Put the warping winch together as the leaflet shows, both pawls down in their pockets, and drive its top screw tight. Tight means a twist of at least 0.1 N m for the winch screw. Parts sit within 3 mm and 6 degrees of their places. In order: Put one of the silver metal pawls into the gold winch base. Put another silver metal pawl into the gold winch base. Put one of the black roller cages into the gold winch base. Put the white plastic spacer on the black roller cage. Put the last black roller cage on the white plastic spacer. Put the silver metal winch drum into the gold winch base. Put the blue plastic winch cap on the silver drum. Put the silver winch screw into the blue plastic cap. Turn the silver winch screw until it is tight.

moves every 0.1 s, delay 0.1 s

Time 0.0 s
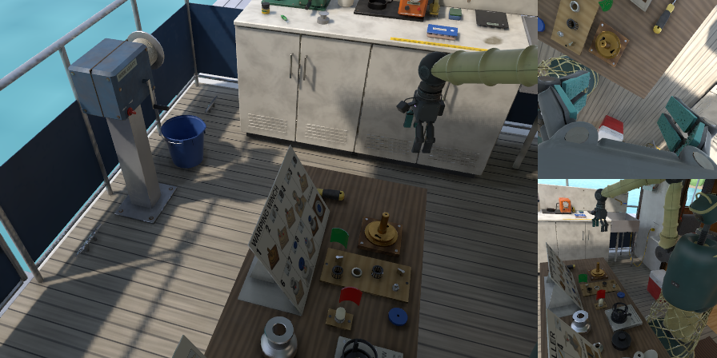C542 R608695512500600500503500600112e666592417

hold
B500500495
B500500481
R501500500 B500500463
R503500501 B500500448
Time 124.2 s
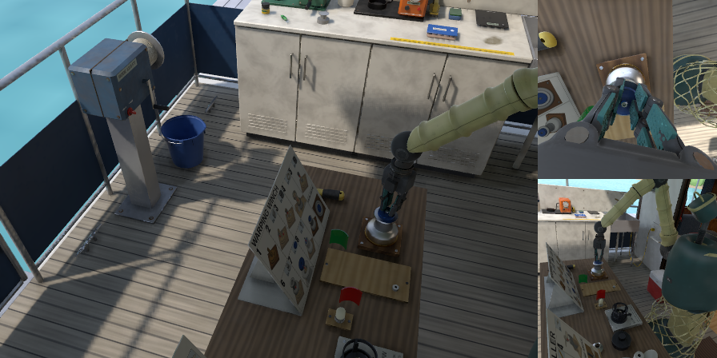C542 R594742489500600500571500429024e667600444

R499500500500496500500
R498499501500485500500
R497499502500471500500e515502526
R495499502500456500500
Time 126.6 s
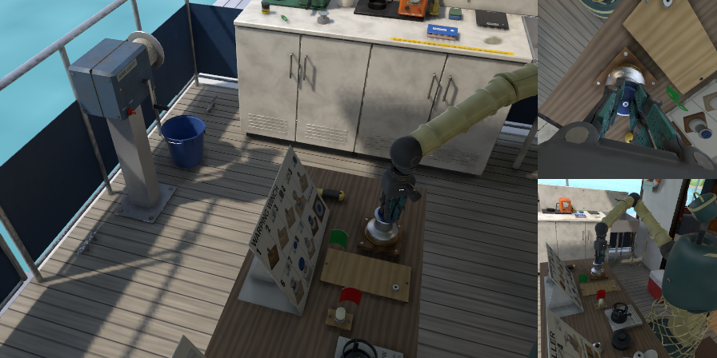C542 R593742483500600500405500470019e699648526

R505501504500448500500
R504501504500448500500
R503502505500448500500e505522512
R501501505500455500500e504520511
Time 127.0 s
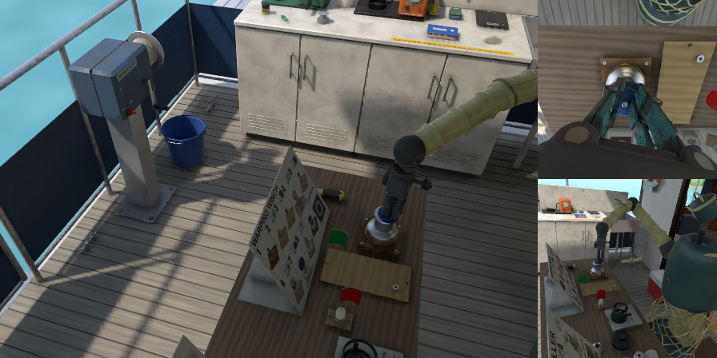C542 R595742484500600500454500411019e702657532

R501501505500465500481
R500500502500478500500
hold
hold
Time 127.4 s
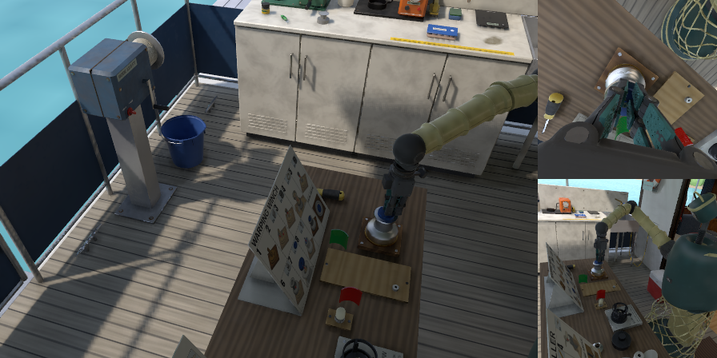C542 R595743486500600500505500400010e704663535

hold
R500500498500508500500
R500500497500520500500
R499500495500534500500
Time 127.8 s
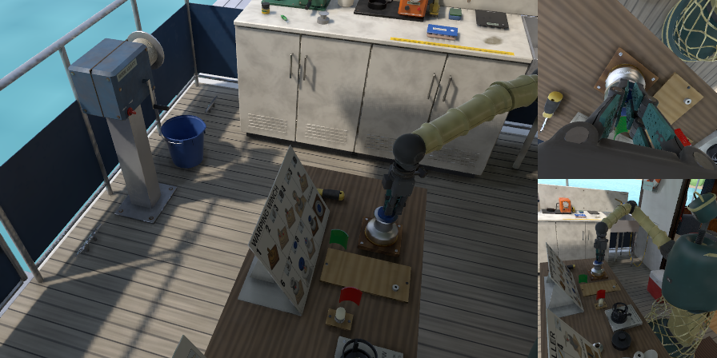C542 R595743486500600500502500400009e704663535

R498500494500545500500e495485492
R497500494499551500500e494483490
R495500494499552500500e493481489
R495500495500552500500e492479487
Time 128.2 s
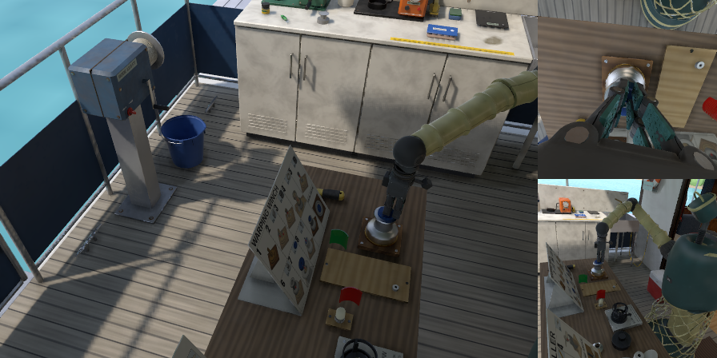C542 R595743484500600500444500417009e702656531

R494500497500553500500e491478485
R493500498499554500500e491476483
R493500499499555500500e490474481
R493500501500555500500e490473479
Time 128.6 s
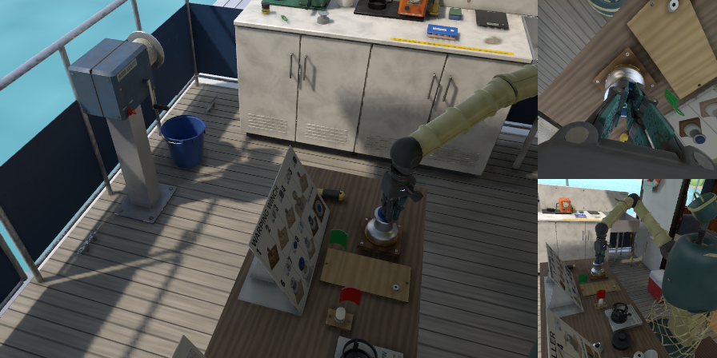C542 R592743482500600500402500482009e698646525

R494500502500556499500e490473477
R494501504500557499500e489472475
R496501505501557499500e489471473
R497501506501558499500e489470470
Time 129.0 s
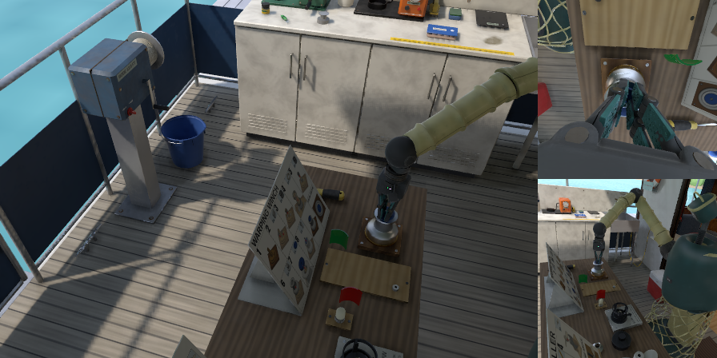C542 R589743483500600499420500561009e694635516

R498500507500558499500e489469467
R500500507500557499500e488469465
R502500507501557499500e487470462
R503500507501557499500e485470459
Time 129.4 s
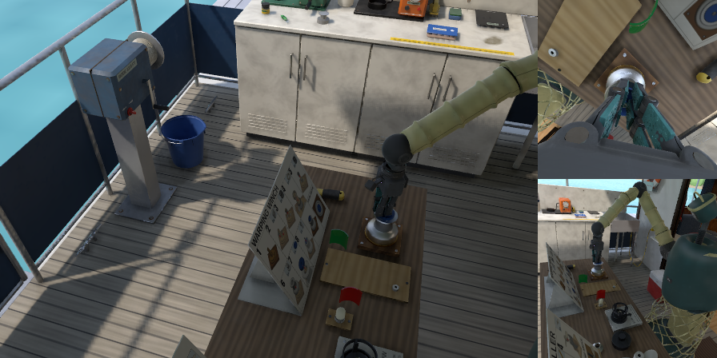C542 R587743486499600499505501600009e689620499

R505500506500557498500e484472456
R506500505500557498500e483473454
R507500504500557498500e482475452
R508500502501557499500e480477451
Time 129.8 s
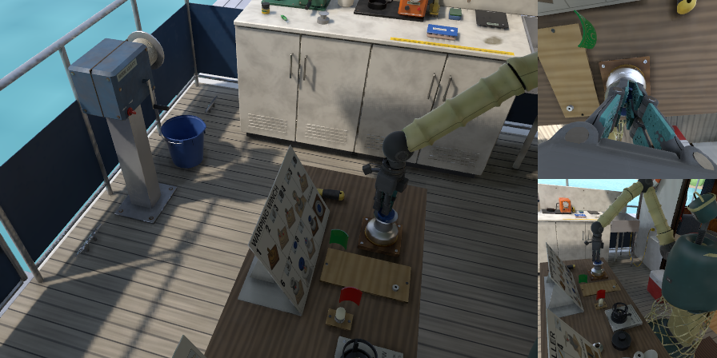C542 R589743489499600499579501562009e682609481

R509500501501557498500
R509500499500557498500
R508500498500557499500e477487449
R508500497500554499500
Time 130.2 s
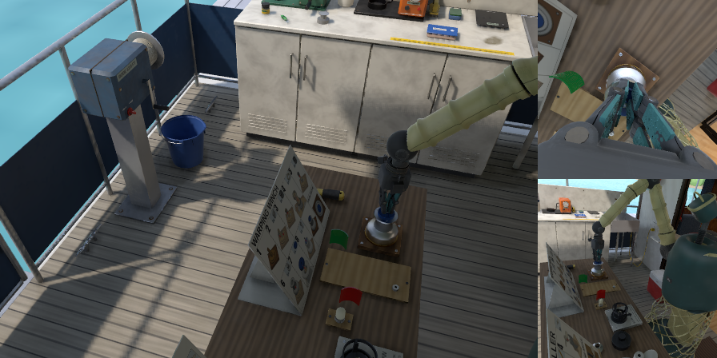C542 R592743490499600499600501492009e676603465

R506499496500544499500
R504499497500531499500
R502499498500516499500
R501499499500505499500
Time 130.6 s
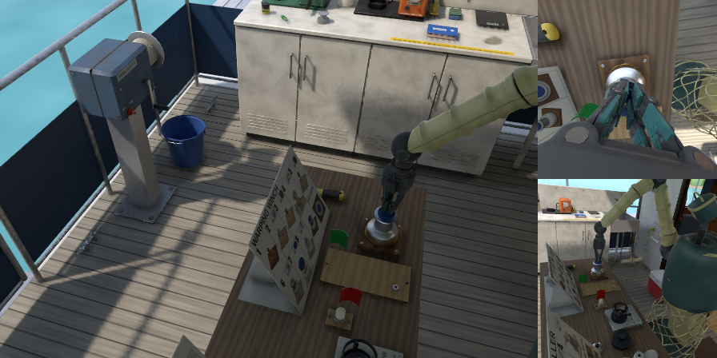C542 R594743489499600500574501432009e669600448

hold
hold
R500499499500500500514
R500499499500500500510
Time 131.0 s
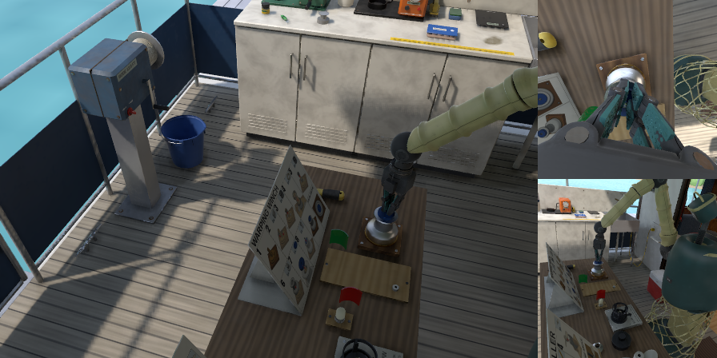C542 R594743489500600500570500429009e667600446

hold
hold
R500500500500497500500
R499499501500487500500
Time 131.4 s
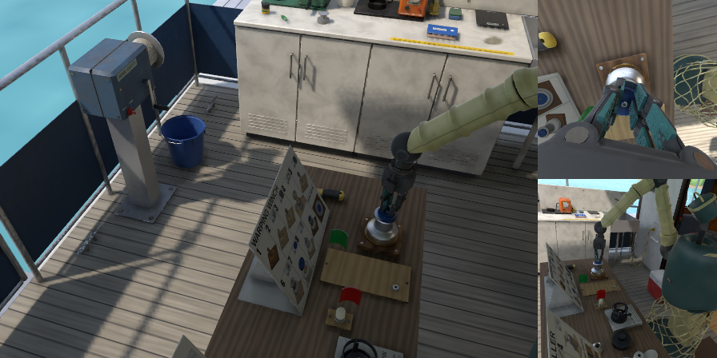C542 R594743489500600500571500429019e668600446

R497498502500474500500e514502526
R495498503500459500500
R494500503500448500500
R493500501500443500500e522512550
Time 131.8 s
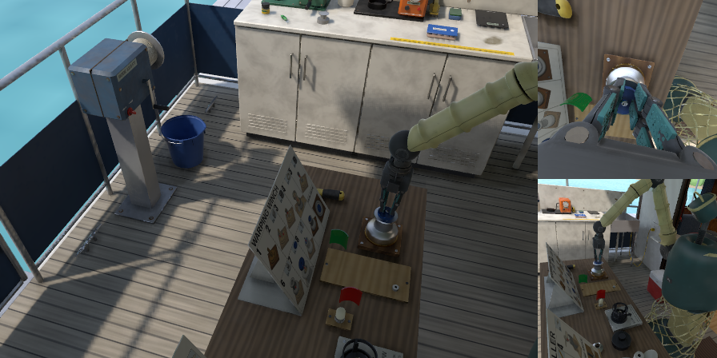C542 R592742490500600500598500479019e675602461

R493500499500443500500e522516552
R493500498500443500500e521518549
R493501497500443500500e518521547
R494500495500443501500e517523546
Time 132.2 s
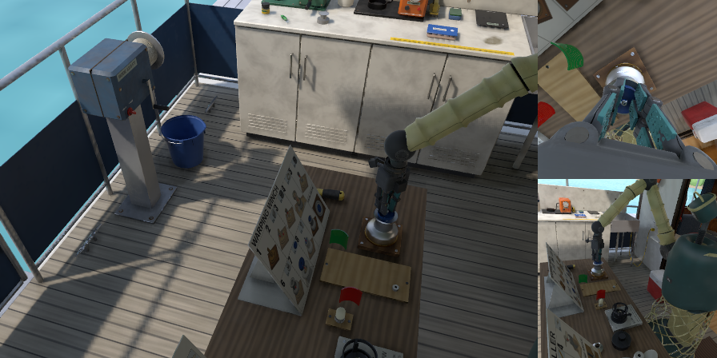C542 R590742489500600500585500552019e681607477

R495500494500444501500e516524544
R497500493500443500500e514527542
R498501492500443500500e513529539
R499500492500443501500e513529537
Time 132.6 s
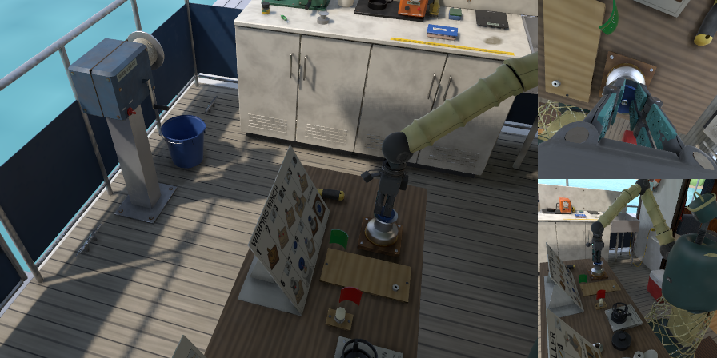C542 R588742487500600500517500599019e688618496

R501500492500443501500e512529535
R503500492500443500500e510529532
R504501494501443500500e510529529
R505500495500443500500e511529528
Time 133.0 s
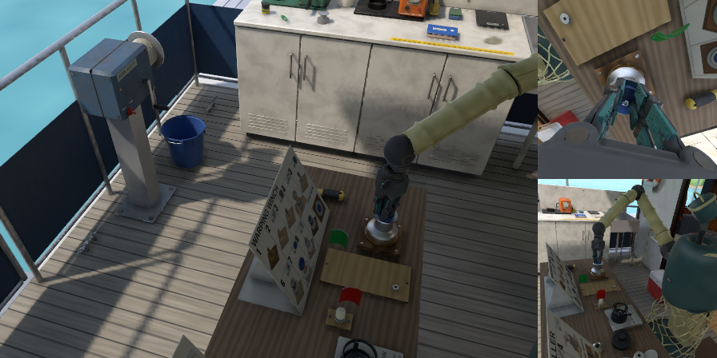C542 R589742484500600500429500570019e694633514

R507500495500444500500e511529526
R507500497500444500500e511528523
R507501498500445500500e510527521
R506500500500446500500e510526519
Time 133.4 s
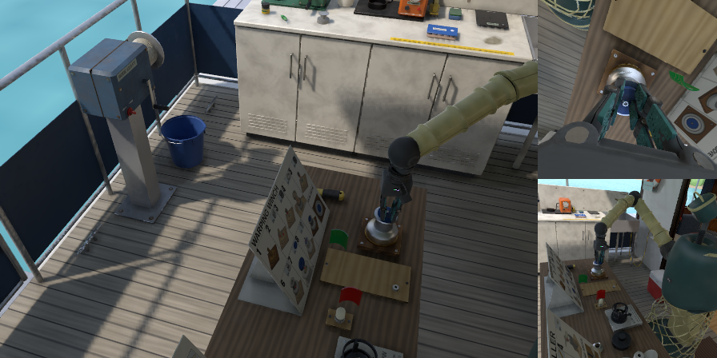C542 R591742482500600500400500504019e697642522

R506500502500446500500e509525517
R506500503500446500500e509524516
R506500503500447500500e508522514
R504501504500448500500e507521513
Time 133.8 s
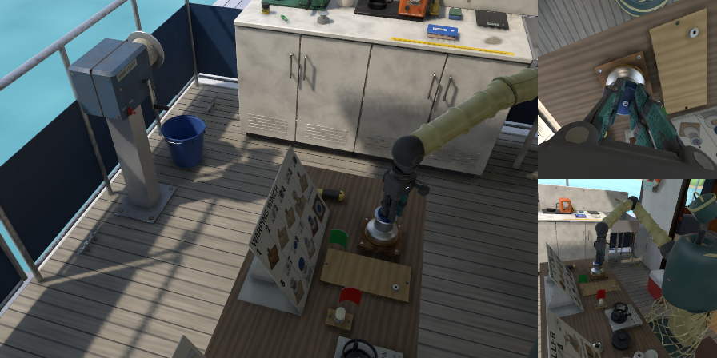C542 R594742484500600500428500431019e701653530

R503502505500448500500e506520511
R502502506500453500500e504517509
R501501505500463500500e503513507
R500501503500476500481
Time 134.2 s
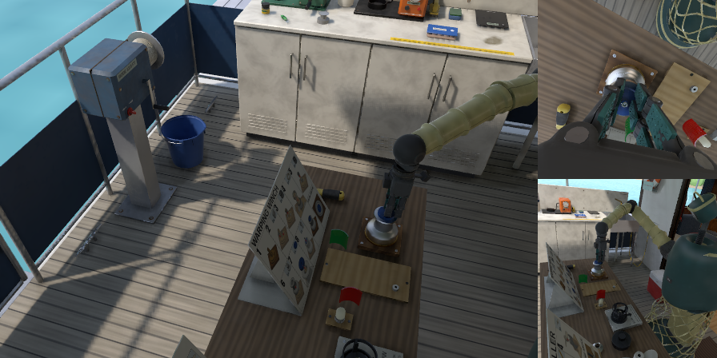C542 R595742486500600500491500400019e703662534

R499500501500489500500
R499501499
hold
R499501498500507500500
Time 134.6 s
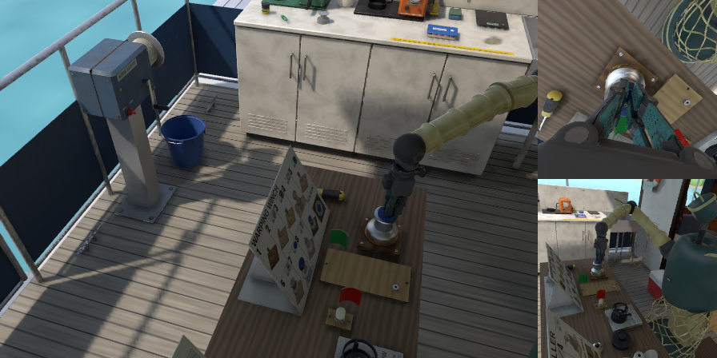C542 R595742487500600500507500400009e704664536

R499501497500518500500
R499501495500531500500
R498501494500544500500e496486493
R497501494500551500500e494484491
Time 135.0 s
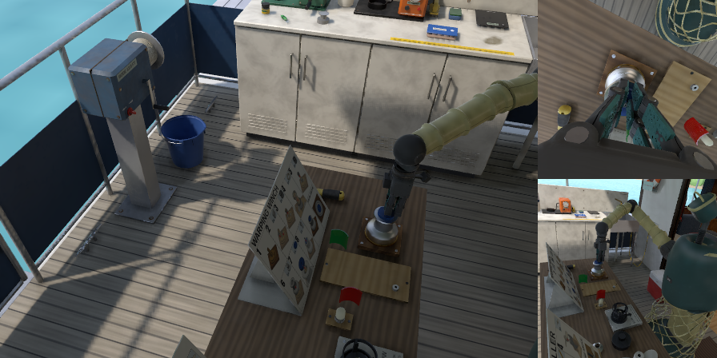C542 R595743485500600500474500403009e703661534

R495501494500552500500e493481489
R494501495499553500500e492479487
R494501497499554500500e491477485
R493501498500554500500e491476484
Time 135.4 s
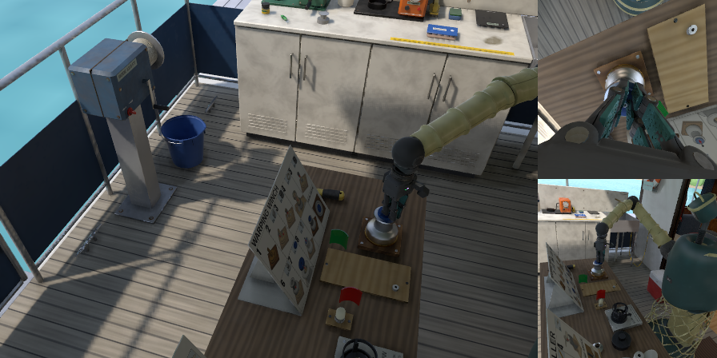C542 R593743483500600500414500450009e700653529

R493501499500555499500e490476483
R493501501500555499500e490474481
R493501502500556500500e490473478
R494501504500557500500e490472476
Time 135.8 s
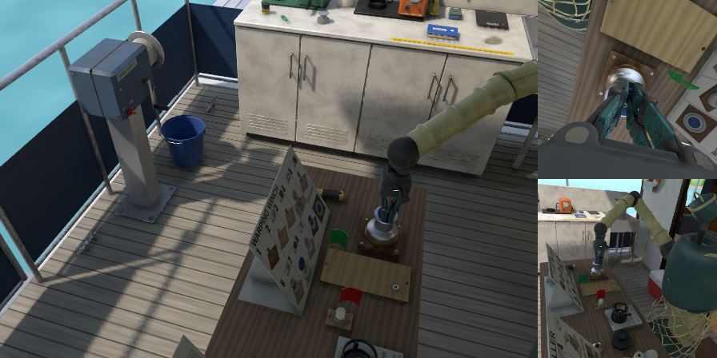C542 R590743482500600499408500538009e695640520

R495501505500557499500e490471474
R497501506500558499500e489470472
R498501507501558499500e489469469
R500501507501558499500e488469466
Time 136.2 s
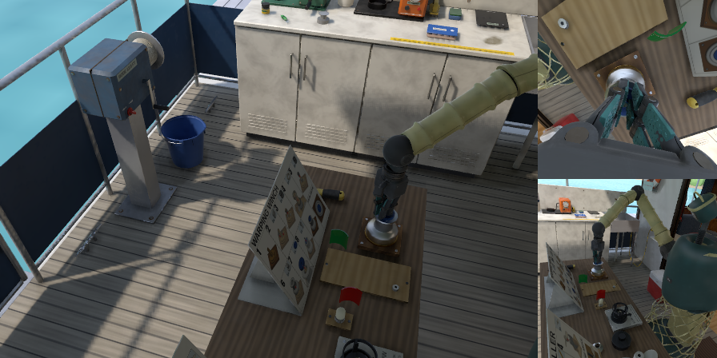C542 R588743484499600499459501591009e693631512

R502501507500558499500e488470463
R503501507500558499500e487470460
R505501506500557498500e485471458
R506501505501557498500e483472456
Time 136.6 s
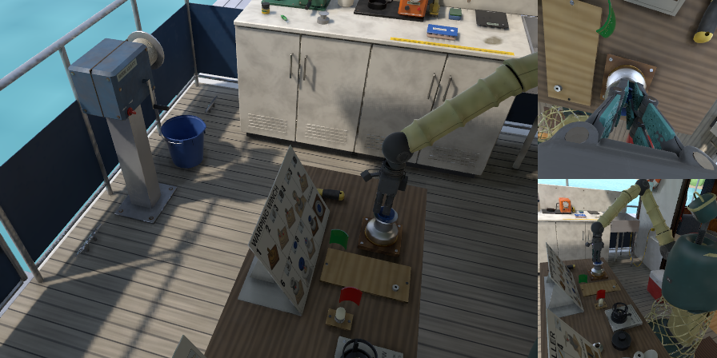C542 R588743488499600499551502586009e687616493

R507501504501557498500
R508501503500557499500
R509501501500557499500e480478450
R509501499500557498500e478481449
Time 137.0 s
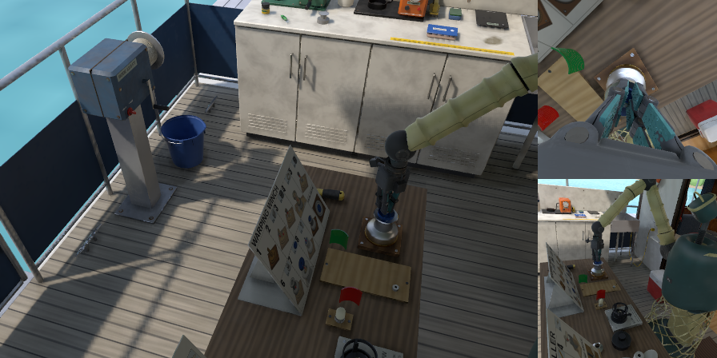C542 R590743490499600499596502528009e682608479

R509500498500558498500e476484447
R508500496500556498500e475488448
R506500496500547499500e478492456
R504500496500534499500e482495467
